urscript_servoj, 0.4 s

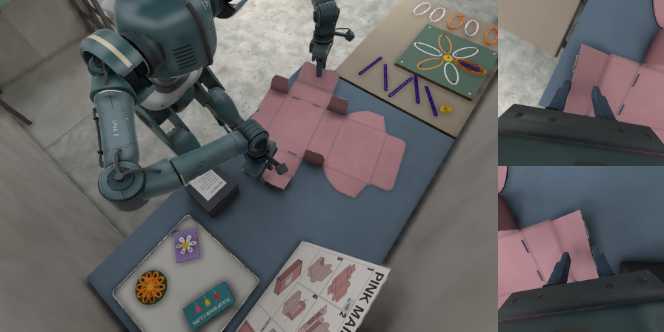R joints 87 43 -99 110 -103 75 -113, 450 -149 52, 15 5 -99, 5 -100 -5, 41. L joints 98 78 -112 121 78 -69 55, 396 338 52, 17 -2 -98, 18 -98 5, 41. Torso joints 325. Base. Camera 614 -436 782, -27 35 -90, 83 56 -4
servoj([1.5240, 0.7536, -1.7212, 1.9285, -1.7940, 1.3049, -1.9729]) # right
rq_move(159) # right
servoj([1.7160, 1.3557, -1.9553, 2.1037, 1.3661, -1.2059, 0.9655]) # left
rq_move(159) # left
set_torso([0.325])
set_base([0.000, 0.000, 0.0000])

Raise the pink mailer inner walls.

servoj([1.5496, 0.6598, -1.6709, 1.8605, -1.6481, 1.3591, -2.0263]) # right
rq_move(162) # right
servoj([1.7651, 1.2572, -1.9294, 2.0791, 1.5202, -1.2695, 0.9512]) # left
rq_move(162) # left
set_torso([0.323])
set_base([0.000, 0.000, 0.0001])
